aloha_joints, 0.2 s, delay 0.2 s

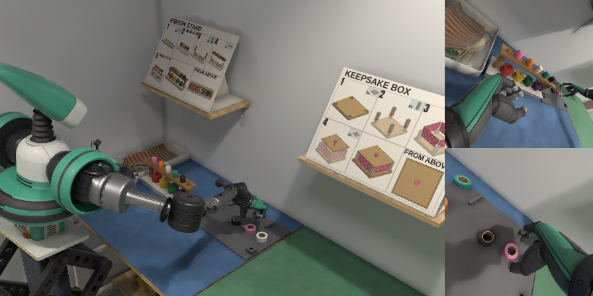R joints 75 68 -87 84 63 -39 35, 586 -414 54, 0 1 -100, 99 -10 0, 56, tips 15 12 125, 24 82 125, 6 82 125, -10 41 66, -21 39 59. L joints 0 13 5 108 73 -63 29, 460 106 90, -6 -97 -24, -96 -1 26, 22, tips 15 -28 124, 21 -66 126, 4 -66 125, -13 -66 122, -27 -68 109. Torso joints 243. Base. Camera -641 -1279 1165, 68 56 -47, 64 -77 1
[0.000, 0.226, 0.080, 1.884, 1.283, -1.104, 0.507, 0.23, 0.015, -0.028, 0.124, 0.021, -0.066, 0.126, 0.004, -0.066, 0.125, -0.013, -0.066, 0.122, -0.027, -0.068, 0.109, 1.315, 1.189, -1.513, 1.465, 1.098, -0.678, 0.612, 0.58, 0.015, 0.012, 0.125, 0.024, 0.082, 0.125, 0.006, 0.082, 0.125, -0.010, 0.041, 0.066, -0.021, 0.039, 0.059, 0.243, 0.000, 0.000, 0.000]

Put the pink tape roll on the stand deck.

[-0.001, 0.226, 0.080, 1.885, 1.283, -1.104, 0.506, 0.23, 0.015, -0.028, 0.124, 0.021, -0.065, 0.125, 0.004, -0.066, 0.125, -0.013, -0.066, 0.122, -0.027, -0.068, 0.109, 1.277, 1.154, -1.520, 1.421, 1.072, -0.635, 0.630, 0.58, 0.015, 0.012, 0.125, 0.024, 0.083, 0.125, 0.006, 0.082, 0.125, -0.010, 0.041, 0.066, -0.021, 0.039, 0.059, 0.243, 0.000, 0.000, 0.000]
